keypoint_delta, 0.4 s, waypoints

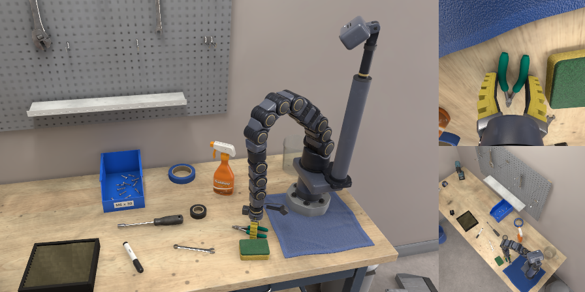R 151 954 970, 3 100 2, -23 3 -97, 46. Camera 972, 2 53 85, 100 -3 0

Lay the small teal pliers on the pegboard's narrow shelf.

R467396504505495505513502524
